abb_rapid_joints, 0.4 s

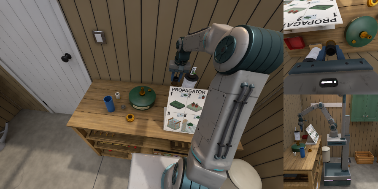R joints 15 27 21 94 -11 60 12, 581 3 1057, 1 0 -100, 5 100 0, 32. Torso joints 544. Base. Head 6 49. Camera 2 158 1553, 66 7 -75, 10 -100 0
MoveAbsJ [15.1,26.5,20.9,94.5,-10.6,60.5,11.7], vmax, fine, tool0;
g_MoveTo 31.6;
Set_torso [543.7];
Set_base [0.0,0.0,0.0];
Set_head [5.7,48.6];

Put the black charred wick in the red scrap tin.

MoveAbsJ [21.5,25.7,14.5,91.9,-7.3,63.1,16.9], vmax, fine, tool0;
g_MoveTo 0.0;
Set_head [5.6,48.6];
